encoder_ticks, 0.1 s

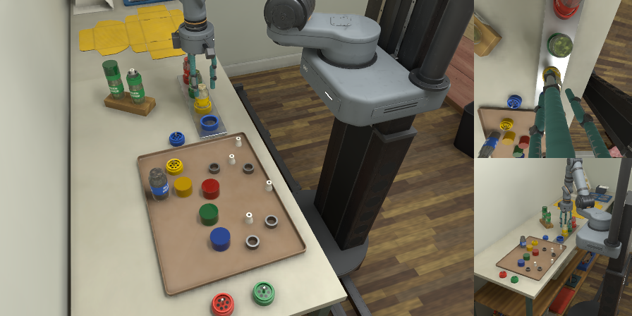R joints 28 12 32 136 -4 13 -6, 400 -244 101, 0 0 -100, -60 -80 0, 58. Torso joints 816. Base. Camera 588 718 766, -21 -67 -71, -95 31 0
2368,2184,2412,3601,2005,2198,1979,58,816,0,0,2048

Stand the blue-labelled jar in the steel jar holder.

2365,2166,2309,3582,1964,2345,1957,58,816,0,0,2048
